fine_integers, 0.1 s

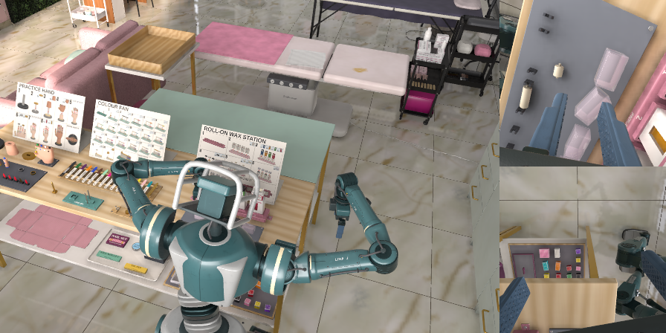R 377 -359 241, 0 -2 -100, -97 -23 0, 110. L 398 214 126, 0 1 -100, 99 15 1, 31. Base. Camera -857 -374 1466, 74 23 -63, 32 -95 4
37655,-35883,24128,24531,-19431,146,11000,39843,21353,12576,-20470,-23773,-184,3131,0,0,0

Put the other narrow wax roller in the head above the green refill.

37675,-35873,24136,24529,-19428,158,11000,36747,20428,7959,-20129,-24087,-39,3131,-1,0,2
